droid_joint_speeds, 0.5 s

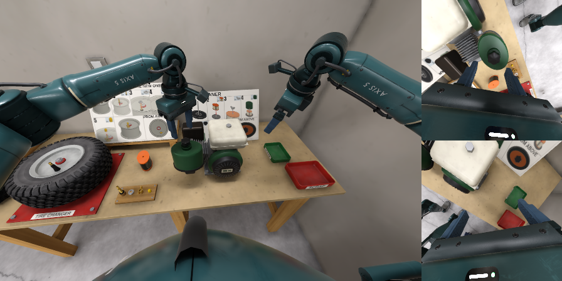R joints 84 57 -64 109 -99 96 -1, 490 -258 333, 32 6 -94, 73 -65 21, 110. L joints 94 19 -80 83 -88 101 -67, 494 54 303, 1 0 -100, -75 66 -1, 60. Torso joints 455. Base. Head -5 42. Camera 112 -7 590, 74 -7 -67, -9 -100 0

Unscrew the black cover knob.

[0.00, 0.00, 0.00, 0.00, 0.00, 0.00, 0.00, 0.00, -0.04, 0.00, -0.02, 0.05, -0.03, -0.03, 0.04, 0.58, 0.000, 0.000, 0.000, 0.000, 0.00, 0.00]
